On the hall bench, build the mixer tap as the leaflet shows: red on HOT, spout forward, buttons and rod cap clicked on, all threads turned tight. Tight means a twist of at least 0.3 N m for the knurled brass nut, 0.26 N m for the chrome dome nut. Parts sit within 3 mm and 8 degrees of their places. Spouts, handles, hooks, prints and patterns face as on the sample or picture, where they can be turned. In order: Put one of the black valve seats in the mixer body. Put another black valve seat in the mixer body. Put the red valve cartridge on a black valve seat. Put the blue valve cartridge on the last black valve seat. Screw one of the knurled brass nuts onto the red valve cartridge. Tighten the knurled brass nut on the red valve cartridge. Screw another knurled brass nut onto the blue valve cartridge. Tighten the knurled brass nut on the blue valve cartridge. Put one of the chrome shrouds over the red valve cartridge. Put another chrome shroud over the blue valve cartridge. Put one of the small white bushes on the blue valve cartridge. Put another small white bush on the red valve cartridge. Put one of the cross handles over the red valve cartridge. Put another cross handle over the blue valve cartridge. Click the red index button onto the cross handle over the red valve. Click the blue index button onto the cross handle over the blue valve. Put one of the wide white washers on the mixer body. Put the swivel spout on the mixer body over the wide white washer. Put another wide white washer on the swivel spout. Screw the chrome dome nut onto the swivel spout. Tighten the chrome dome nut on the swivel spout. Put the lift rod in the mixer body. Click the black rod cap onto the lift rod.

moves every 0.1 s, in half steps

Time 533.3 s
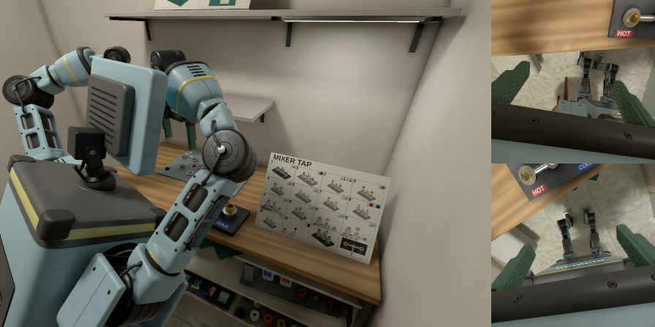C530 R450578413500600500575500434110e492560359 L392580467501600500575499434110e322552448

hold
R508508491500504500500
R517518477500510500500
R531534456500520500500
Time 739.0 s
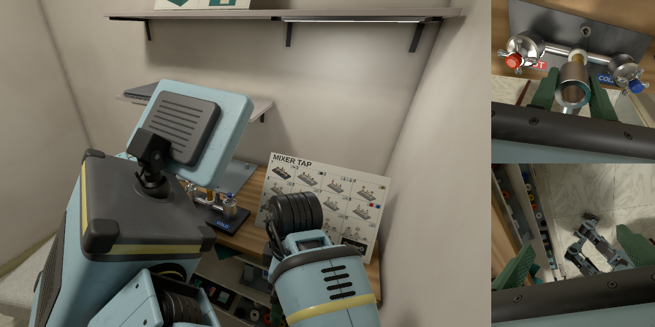C530 R519622326500600500468500405110e528597255 L463634446498600498587501450039e409602496

L505504484
hold
L500500500
hold
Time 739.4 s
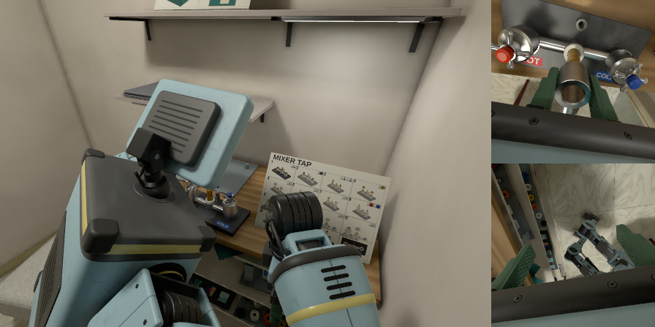C530 R519622326500600500468500405110e528597255 L464635443498600497587501450039e411602495

L500504500
L500514500499498498500
L500522500499496498500e491504501
L501522502500496500500
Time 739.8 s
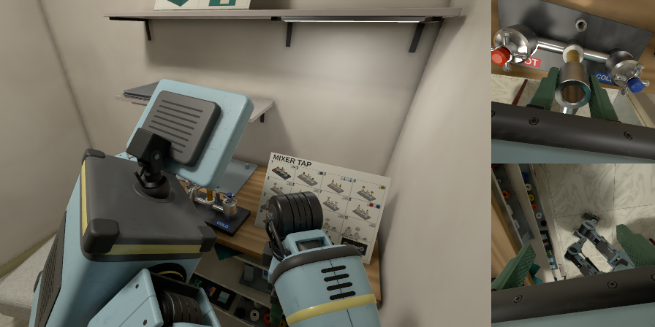C530 R519622326500600500468500405110e528597255 L464638443499600497587500451039e410602496

L501518502500496500500
L500518500
L500522500
L500528500
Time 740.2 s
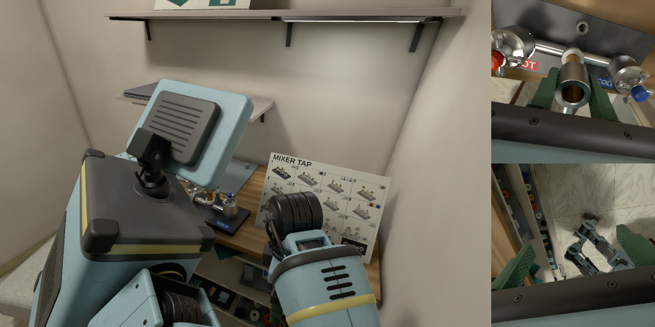C530 R519622326500600500468500405110e528597255 L465642443499600497588500453039e410604496

L500536500
L500542500
L500542500
L500540500
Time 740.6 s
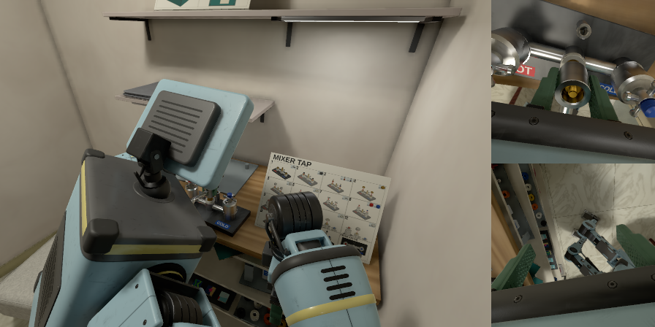C530 R519622326500600500468500405110e528597255 L465649443499600497588500453039e410608496

L500534500
L500526500
L500522500
L500522500
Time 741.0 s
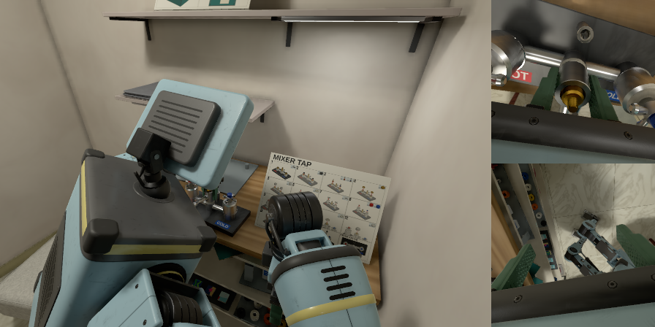C530 R519622325500600500468500405110e528597255 L465654443499600497588500453039e409610497

L500524500
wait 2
L500518500
L500512500
L500506500e496494501
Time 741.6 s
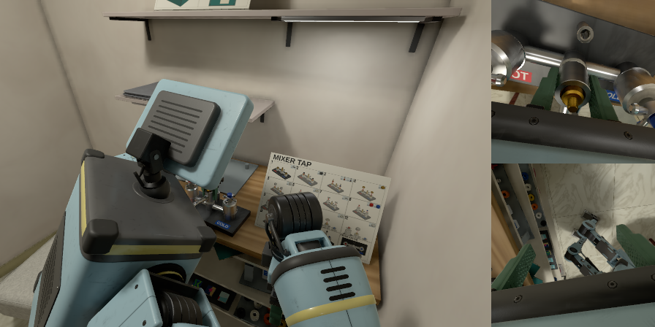C530 R519622325500600500468500405110e528598255 L465654443499600497588500453039e409610497

L500502500498500501513
hold
hold
hold
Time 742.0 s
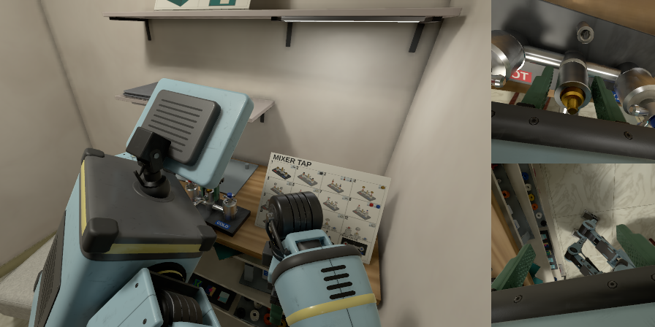C530 R519622326500600500468500405110e528597255 L465654443498600497588500453052e409610497

L500496500
L500478500
L501460502
L500446500
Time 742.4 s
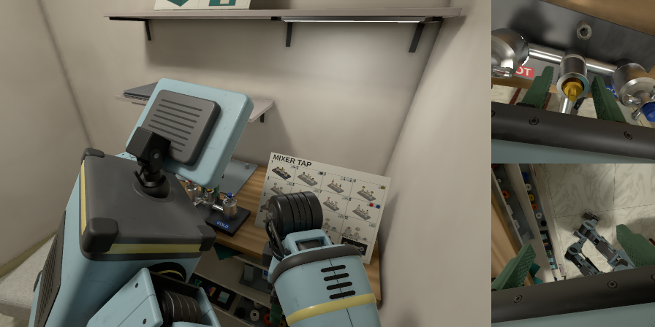C530 R519622326500600500468500405110e528597255 L465648443498600497588500453052e409608496

L500442500
L498448504
L497458512500496500500
L487468534500490500500
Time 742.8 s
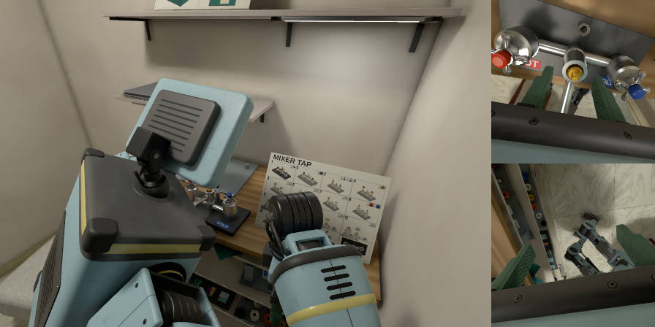C530 R519622325500600500468500405110e528597255 L464638445499600497589500454052e409603496

L477476556502484499500
L464494576503480500500
L455510585503478500500
L450530588501476502500
